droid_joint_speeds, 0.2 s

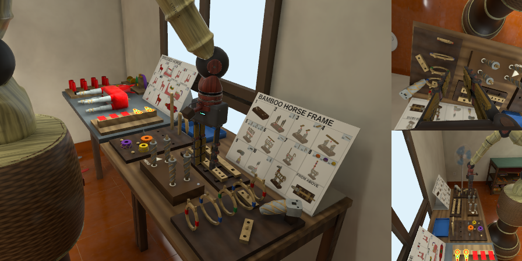R joints 26 17 35 94 1 35 -44, 512 -228 900, -1 2 -100, -30 95 2, 36. Torso joints 251. Base. Camera 109 -818 1320, 48 77 -42, 86 -52 2

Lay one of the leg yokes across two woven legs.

[0.32, 0.34, -0.10, -0.38, 0.02, 0.12, -0.90, 0.73, 0.000, 0.000, 0.000, 0.00]
